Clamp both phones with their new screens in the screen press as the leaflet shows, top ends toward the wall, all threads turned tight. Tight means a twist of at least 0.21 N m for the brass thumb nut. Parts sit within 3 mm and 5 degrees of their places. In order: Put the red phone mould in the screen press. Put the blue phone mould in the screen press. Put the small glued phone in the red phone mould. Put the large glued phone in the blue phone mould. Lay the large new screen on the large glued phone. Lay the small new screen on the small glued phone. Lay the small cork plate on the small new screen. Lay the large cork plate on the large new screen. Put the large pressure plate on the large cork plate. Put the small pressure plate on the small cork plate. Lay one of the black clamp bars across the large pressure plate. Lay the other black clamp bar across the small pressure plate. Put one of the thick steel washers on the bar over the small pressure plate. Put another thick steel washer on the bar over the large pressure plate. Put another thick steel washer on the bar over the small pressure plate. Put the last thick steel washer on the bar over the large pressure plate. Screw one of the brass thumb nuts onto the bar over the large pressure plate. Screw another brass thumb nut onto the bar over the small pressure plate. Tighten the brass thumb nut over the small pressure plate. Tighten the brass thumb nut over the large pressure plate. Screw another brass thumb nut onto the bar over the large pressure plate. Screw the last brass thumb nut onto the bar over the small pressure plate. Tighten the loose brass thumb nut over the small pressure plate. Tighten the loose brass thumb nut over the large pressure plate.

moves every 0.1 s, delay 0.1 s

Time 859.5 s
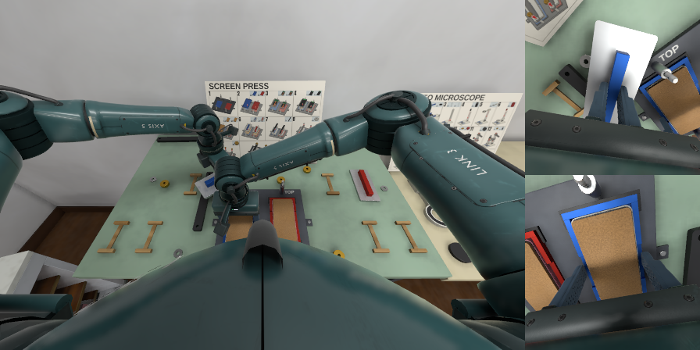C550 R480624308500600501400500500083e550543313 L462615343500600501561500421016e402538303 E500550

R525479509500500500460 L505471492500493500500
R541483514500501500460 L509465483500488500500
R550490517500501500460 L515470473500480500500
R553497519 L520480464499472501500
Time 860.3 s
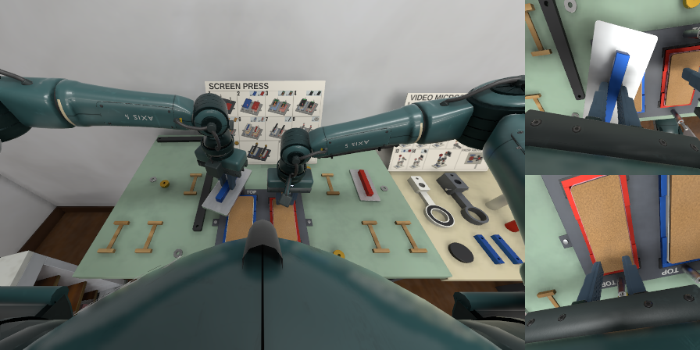C550 R516616321499600501400499502030e583536307 L474600321500600501595501469016e402530303 E500550

R554502519500501499500 L516528471499477500500e516511509
R553502519 L511535481499485500500e514518508
R552502519 L505531490500492499500e509518504
R552502519 L501522496e503514502
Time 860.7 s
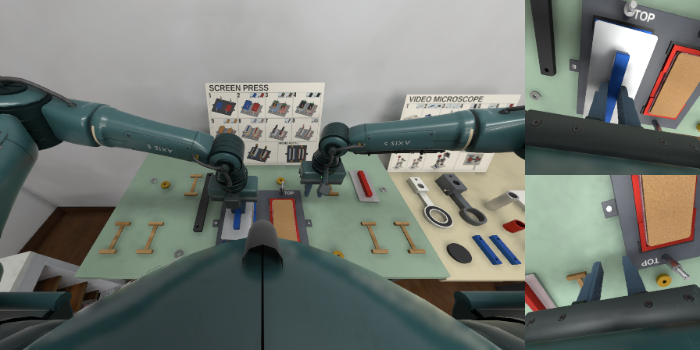C550 R540618329500600501400499503030e600536297 L480614310499600500600501498016e408536307 E500550

R553501519500501500500 L500510499e502505500
R553500520 L500502501500500500500e501501501
R553502518500501499500
R553502519 L499498500
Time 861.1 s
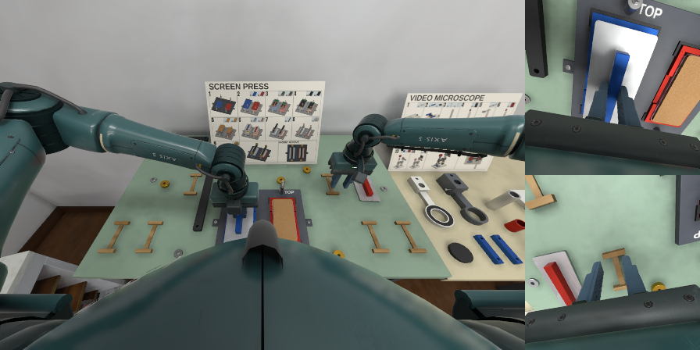C550 R563617337499600501400499504030e611536288 L480618310500600501600500499016e409538307 E500550

R552502519
R550501518
R541501514500501500500
R529501510
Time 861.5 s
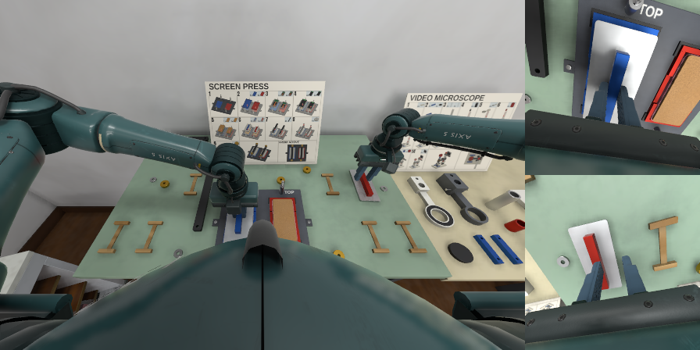C550 R585618345500600501400500505030e616537282 L480617310500600501600500499016e409538307 E500550

R515500506
hold
hold
hold
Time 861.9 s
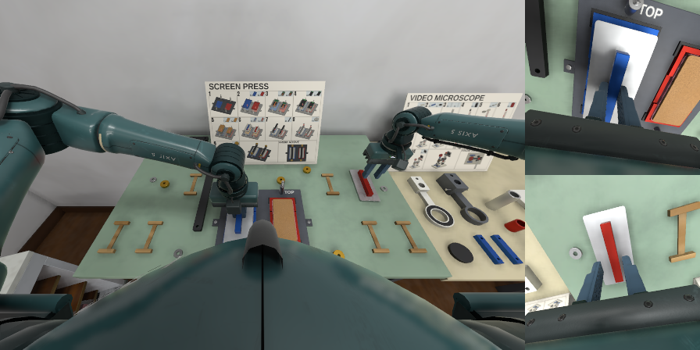C550 R591618347500600501400500505030e617538281 L480617310500600501600500499016e409538307 E500550

hold
hold
R499506500e497498501 L500503500
R499512500 L500506501
R500518500 L500506501
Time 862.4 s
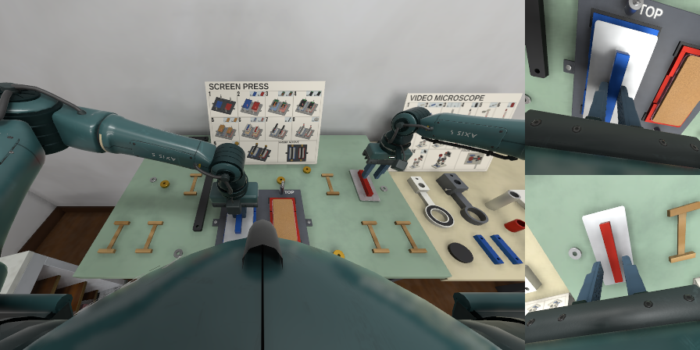C550 R590619347500600501400500505030e616538281 L480618310500600501600500499016e409539307 E500550

R500521500 L500504500
R500517499 L500503500
R500510500 L500502500
hold
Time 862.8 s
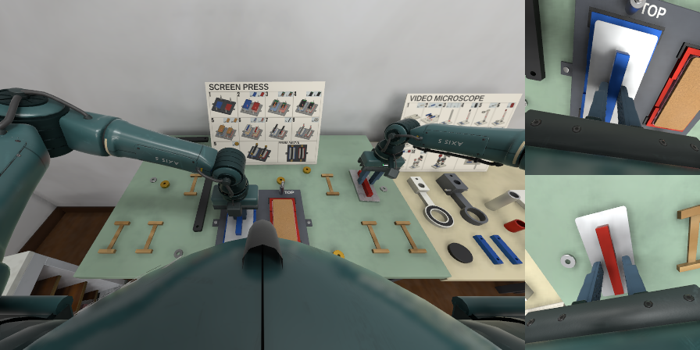C550 R590627347500600501400500505030e615541283 L480621310500600501600500499016e410540307 E500550

R500501500
hold
hold
R500500500500500500481 L500501500500500500514
hold
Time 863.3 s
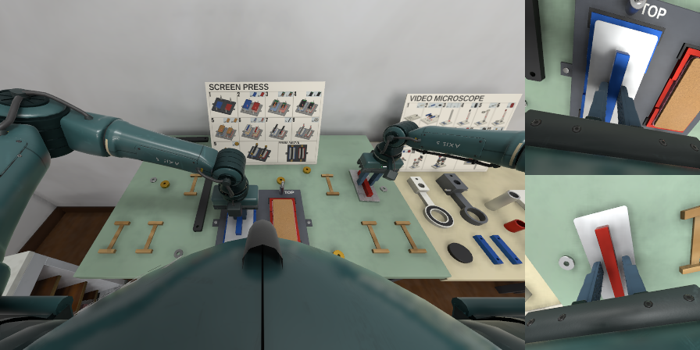C550 R590628347500600501400500505030e615541283 L480621310500600501600500499016e410540307 E500550

hold
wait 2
R500500500500500500494
R500497500 L500495500
R499490500 L500486500
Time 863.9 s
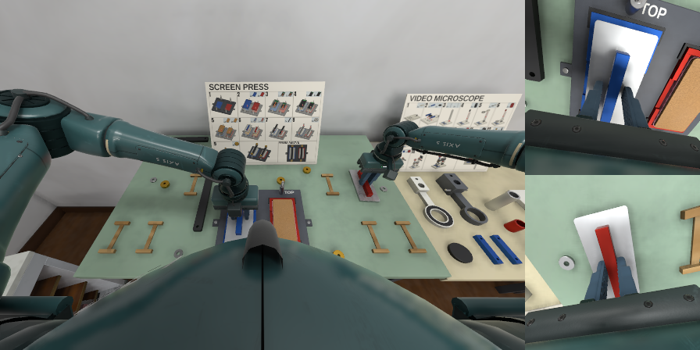C550 R590628347500600501400500505015e615541283 L480621310500600501600500499030e410540307 E500550

R493481499500499500500 L495477500500498500500
R482475498500497500500 L485471502500493500500
R469475497500494500500 L472476504500488500504
R461481496500493500500 L459492505499483500500
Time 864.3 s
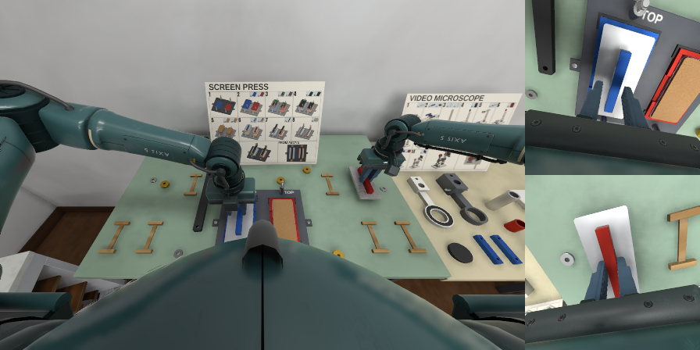C550 R587622346500600500400500503015e615539283 L477612310500600501600500504030e405536305 E500550

R458489495500493500500 L452504506499480500500e459499473
R458494495500493500500e488494513 L450508506500480500500e461501470
R465496495500494500500e488494513 L450509506500480501500e463503468
R475497497500495500500 L450509506500479501500e467505467
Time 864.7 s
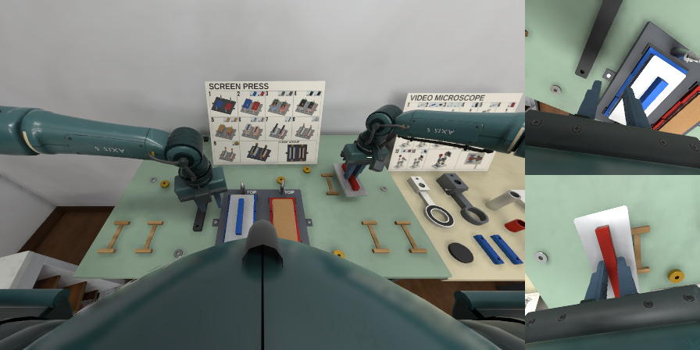C550 R569616344500600501400500493015e611536287 L458611313500600501595499531034e388534294 E500550

R486498499 L451509507500480500500e470503466
L450509507500480500500
R499499500 L451509506500480501500
R500500499 L452509506500480501500
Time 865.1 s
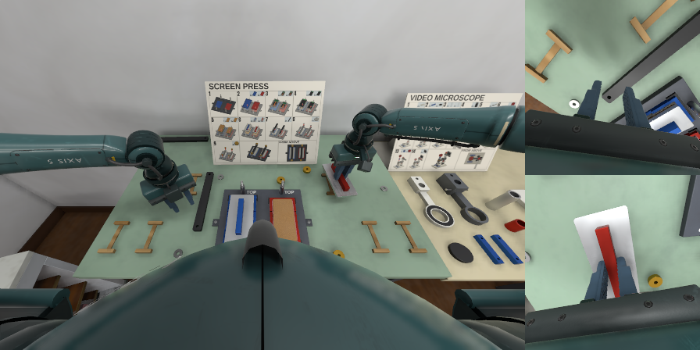C550 R562615344500600501401500488015e608535290 L436615316501600500581499559034e375536279 E500550

L458507506500483500500
L469505504500487500500
L482503502500492501500
hold
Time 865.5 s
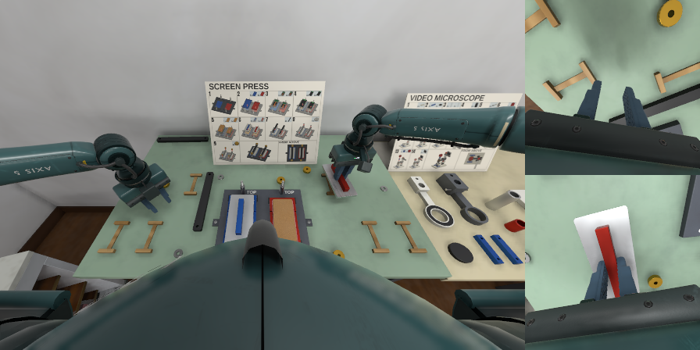C550 R562615343500600501401500488015e609535290 L419618318501600500564499577034e369538268 E500550

hold
L500500500
hold
B500500497
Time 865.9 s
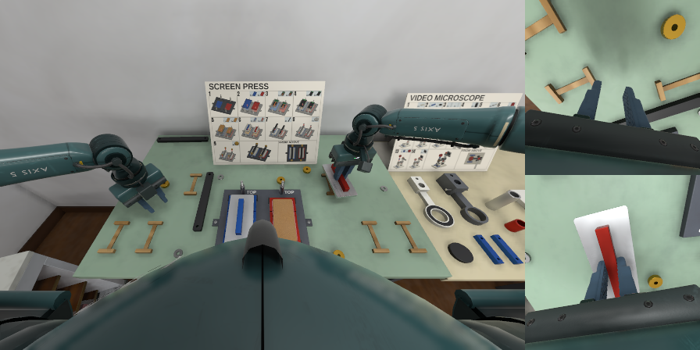C550 R562615343500600501401500488015e608535290 L417618319500600500561500579034e368538267 E500550

B499502489
B498506477
B496509464
B495511452
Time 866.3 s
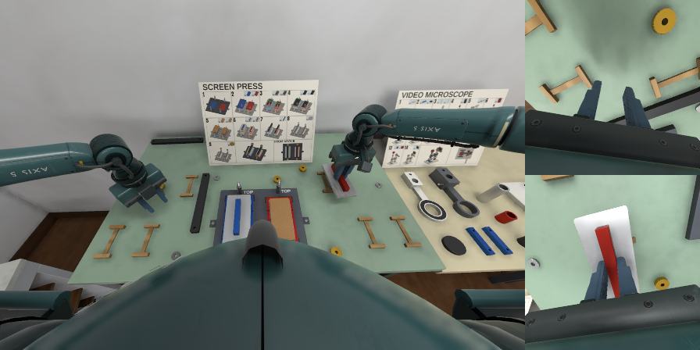C550 R562615343500600501401500488015e608535292 L417618319500600500562500579034e368538266 E500550

B494513443
B494516435
B494517429
B493518426
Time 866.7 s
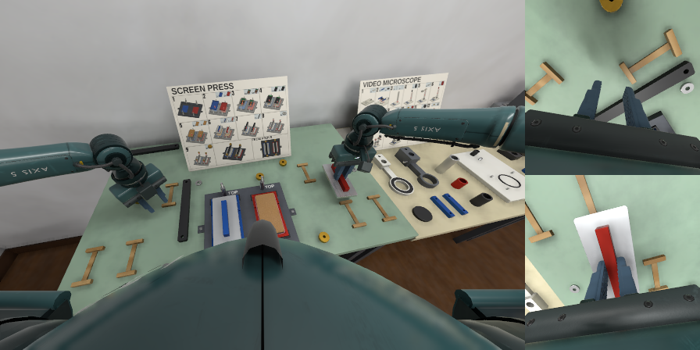C550 R562615343500600501401500488015e608535294 L417618319500600500562500579034e368538264 E500550

B493518424
B493518424
B493518425
B494517430
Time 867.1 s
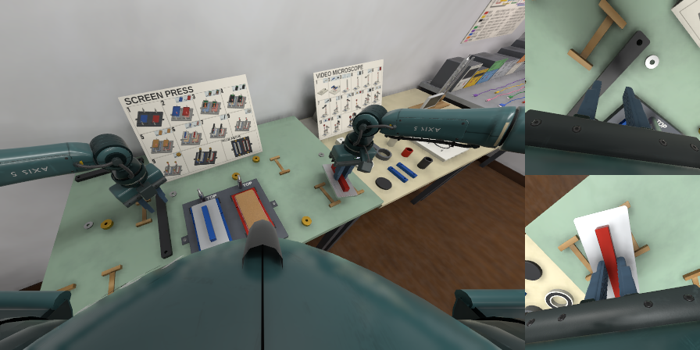C550 R562615343500600501401500488015e608535294 L417619319500600500562500579034e368538264 E500550

B494515437
B495513446
B496510455
B497508466
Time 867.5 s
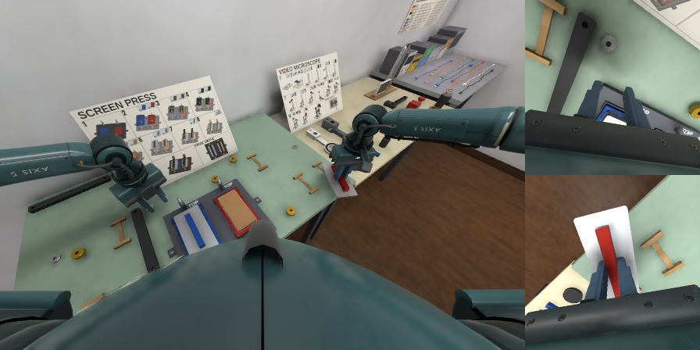C550 R562615343500600501401500488015e609535290 L417618319500600500562500579034e368538267 E500550

B498505478
B499502491
hold
hold
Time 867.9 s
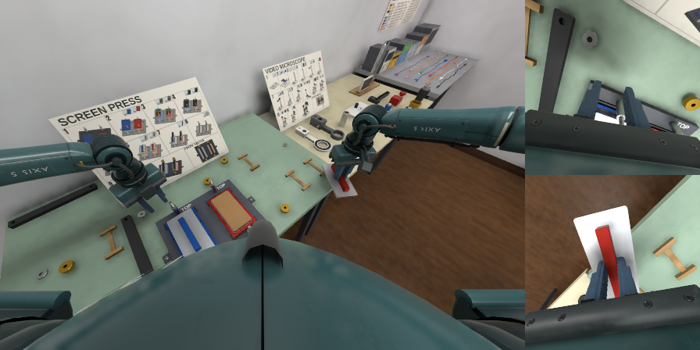C550 R562615343500600501401500488015e609535290 L417619319500600500562500579034e368538267 E500550

R490499497500498500500 L493495500500497500500 B500500499
R478499493500496500500 L484491499500493500500
R463500489500494500500 L469492498500488500500
R453500487500492500500 L457496498500483500500
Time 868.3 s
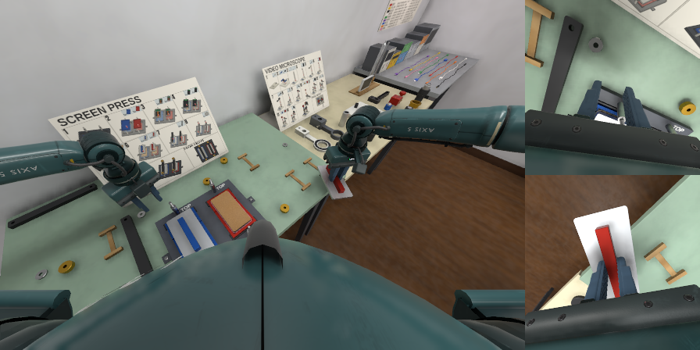C550 R553616341500600501401500483015e605535293 L410616318499600500553500585034e366538262 E500550

R448500486500490500500 L451500498500480500500
R447500485500490500500e469499522 L449503497500478500500
R447500485500490500500e467499521 L448503497500478500500
R448500485500490500500e464500520 L448503497500479500500
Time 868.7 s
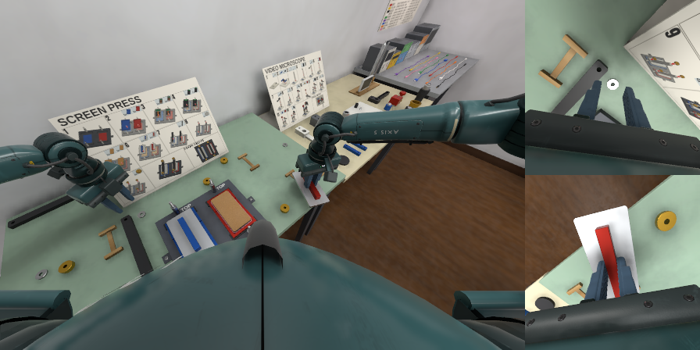C550 R533616335500600501404501471015e596535300 L391616317500600500528500596034e363539252 E500550

R448500486500491501500 L449503497500479501500
R447499486500491501500 L449503498500479501500
R447500485500490500500 L449503498500479501500
R447501485500490500500 L448503497500479500500
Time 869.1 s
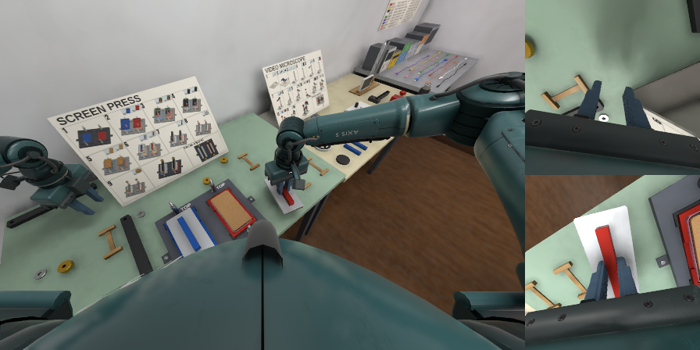C550 R510616329500600501410500457015e580535308 L368617316500600500497500600034e362539245 E500550

R447500486500491500500 L449503497500479500500e500497501
R448500485500491501500 L450503498500479501500
R448500485500490501500 L450503498500479501500
R450500487500491500500 L449503498500479501500
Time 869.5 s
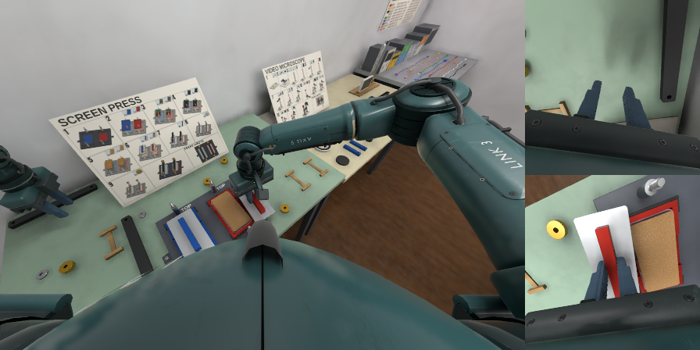C550 R487617323500600500417500445015e560538313 L346619315500600500465500594034e362540246 E500550

R460500489500493500500 L449503498501480501500
R472500492500495501500 L452503498501481501500
R486499496500497501500 L463504498500485501500
L475504500500489501500e505503522
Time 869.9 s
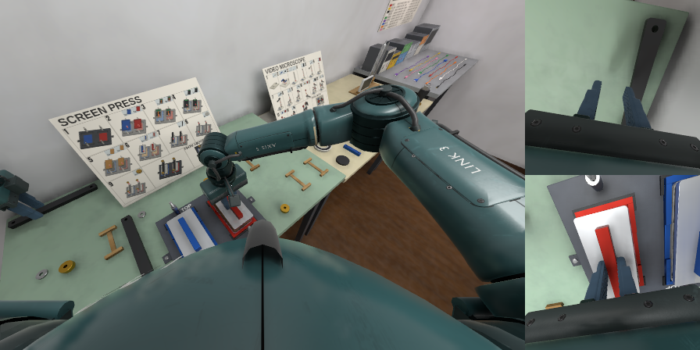C550 R472618319500600500423500437015e544541312 L325621315500600500439500580034e364541253 E500550

L487503500
hold
L499500499500500500500
hold
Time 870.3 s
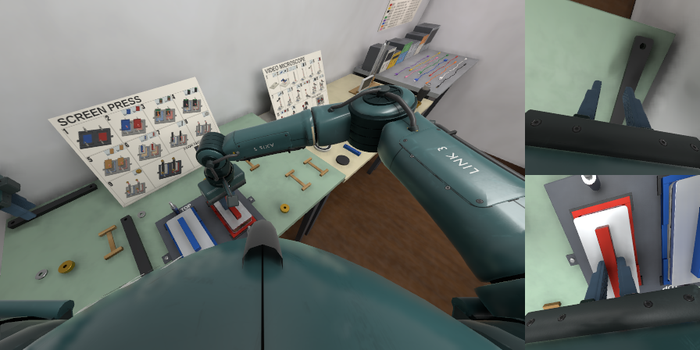C550 R471617319500600500423500436015e543541312 L321622315500600501434500575034e365542259 E500550

hold
R500503500 L501501504501500501500
R500506500 L502503508503500502500
R500506499 L504505513504500504500
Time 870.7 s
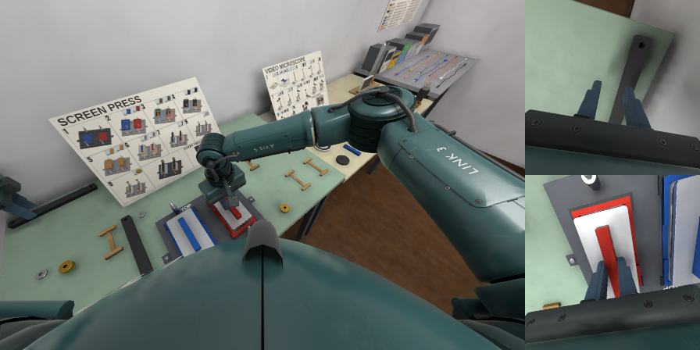C550 R471618319500600500423500437015e543541312 L321622316499600502434498575034e365542259 E500550

R500504499 L504505517506500506500
R500503500 L504505520507500506500
R500502500 L504506519507500506500
L503510515505500504500
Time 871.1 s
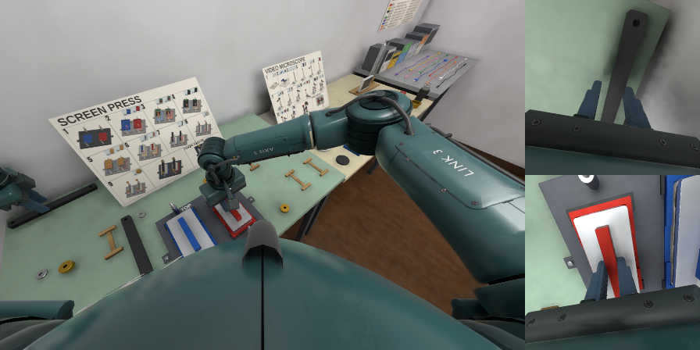C550 R471620319500600500423500437015e542543312 L322624323491599510434486574034e365542259 E500550

L502513509503500503500
L501511504
L500508500
L500504499500500499500
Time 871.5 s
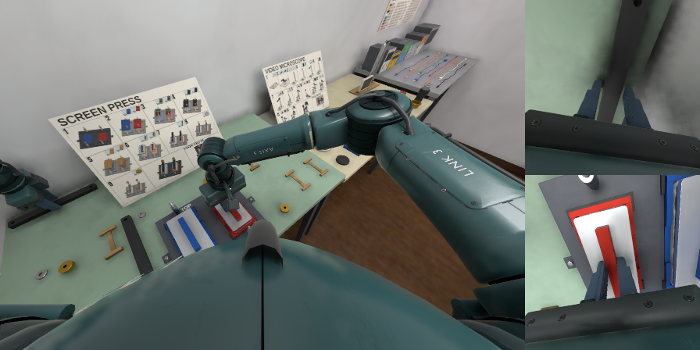C550 R471620318500600500423500436015e542543312 L323629327487598514435481574034e366543260 E500550

L502502498498500498500
L504501496497500497500
L506501494496500496500
L506501493495500495500
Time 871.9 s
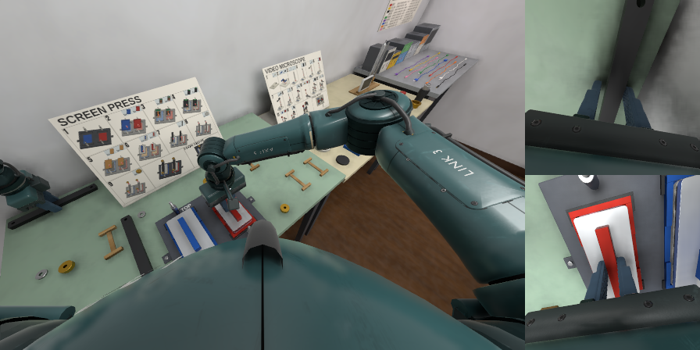C550 R471620318500600500423500436015e542543312 L325630325492599511434486574034e366544261 E500550

L506501494495500495500
L506501494495500496500
L506501494495500496500
L504501495496500497500
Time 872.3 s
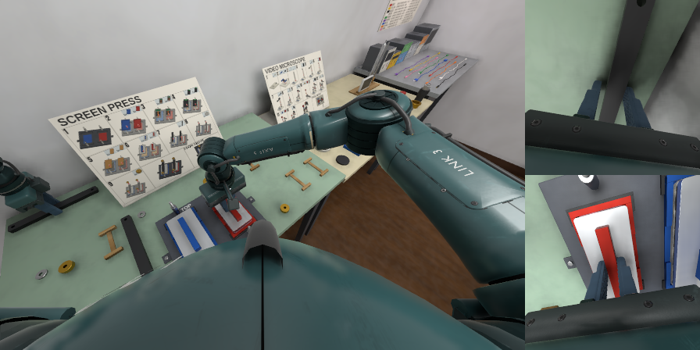C550 R471620318500600500423500436015e542543312 L327630323497600504434495575034e367545263 E500550

L503501496497500498500
hold
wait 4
L499500500
hold
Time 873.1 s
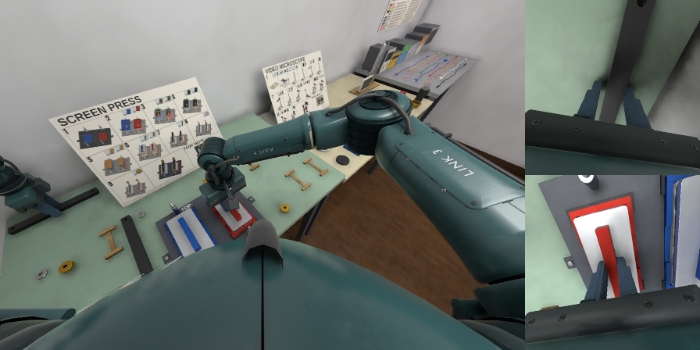C550 R471620318500600500423500436015e542543312 L328631321500600500434500575034e368545265 E500550

hold
hold
R500499500
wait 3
R500500500500500500514 L500500500500500500486
hold
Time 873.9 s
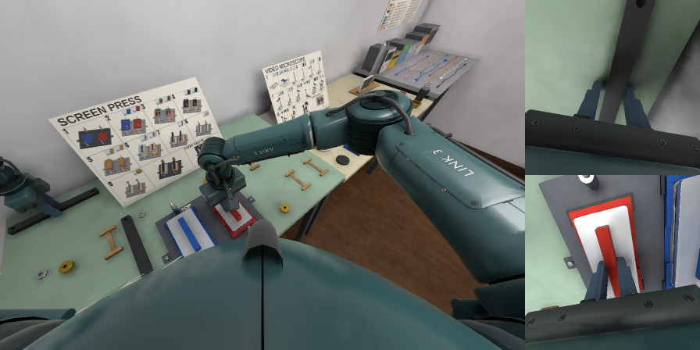C550 R471620318500600500423500436015e542543312 L328631321500600500434500575034e368545265 E500550

hold
hold
R500498500 L500497499
R500491500 L501489498500501500494
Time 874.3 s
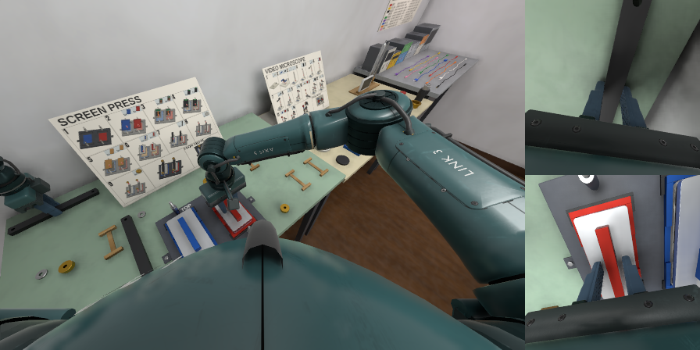C550 R471620318500600500423500436029e542543312 L328630321500600500434500575025e368545265 E500550

R500481501 L506480492500503499500
R500469500 L516476480500507499500
R500465500500500500504 L525478470500512500500
R500471499 L531486463500515500500
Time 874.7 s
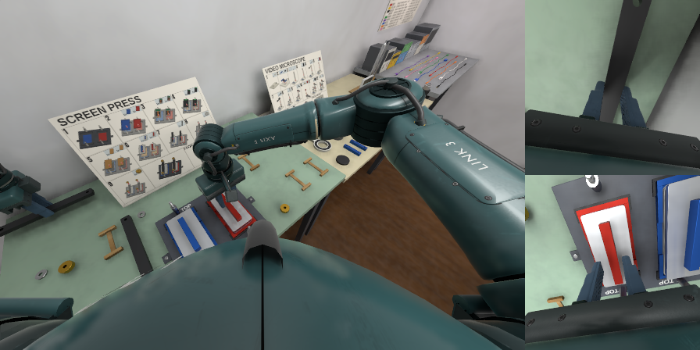C550 R471610318500600500423500436029e544538312 L332622315500600500440500580025e364541255 E500550

R500482500 L535493462500516499500
R500492500 L540497465500517499500
L544498471499519499500
L548499481499520499500
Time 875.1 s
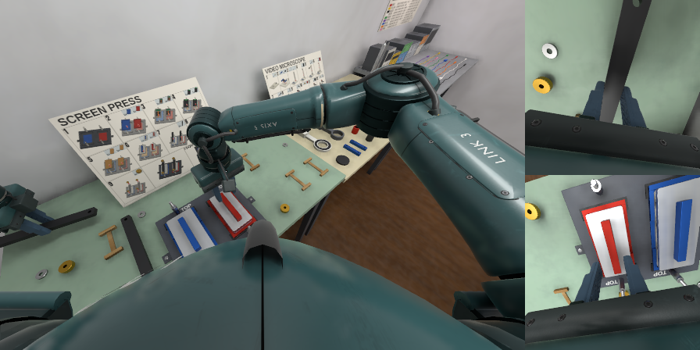C550 R471604318500600500423500436033e545534312 L348619300499600501461499592025e362540231 E500550

L551499493500520499500
L552499505500519499500
L550499514499517499500
L548499519499516500500
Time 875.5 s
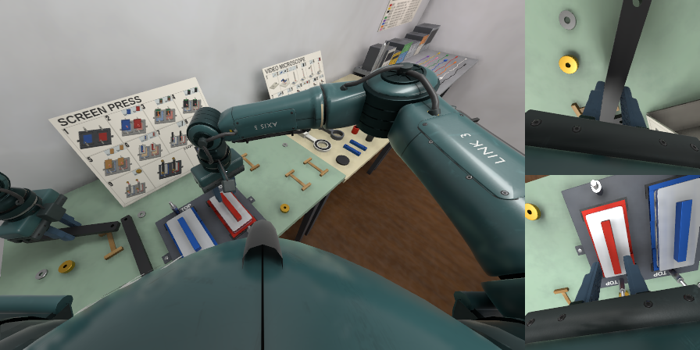C550 R471604318500600500423500436033e545534312 L372618299500600500492500600025e362540228 E500550

L542499519500515500500
L532499515500511499500
L520499510500507499500
L509499505
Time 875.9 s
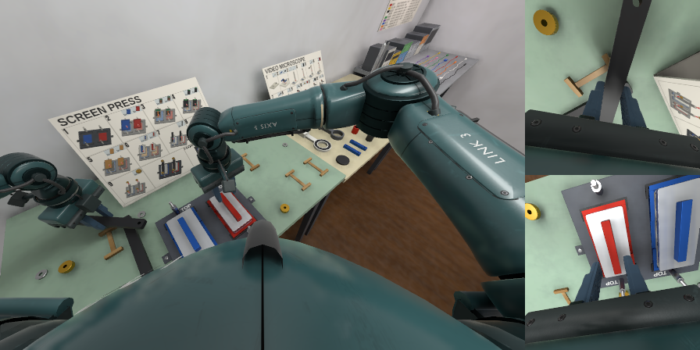C550 R471604318500600500423500436033e545534312 L385618305500600500508500600025e362540237 E500550

hold
L500500499
hold
B500500501
B500499508
B501498518
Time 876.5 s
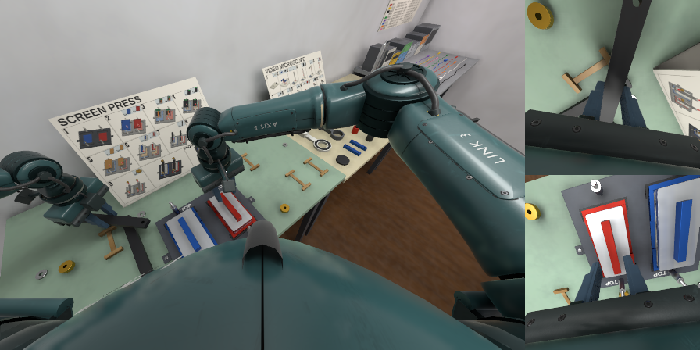C550 R471604318500600500423500436033e545534312 L387618306500600500510500599025e362540239 E500550

B501498528
B502497538
B502496548
B502495556
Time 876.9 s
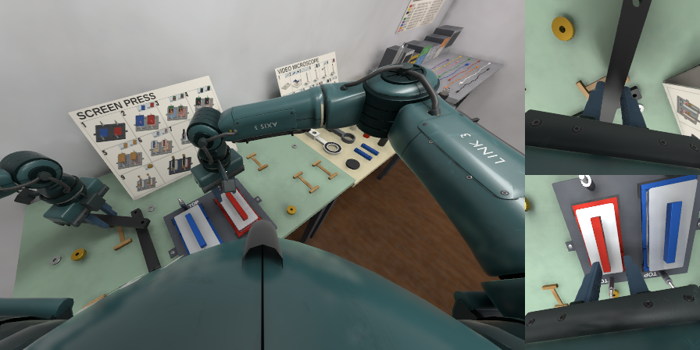C550 R471604318500600500423500436033e543534313 L387618306500600500510500600025e362540236 E500550

B502494562
B503494569
B504494574
B504493578
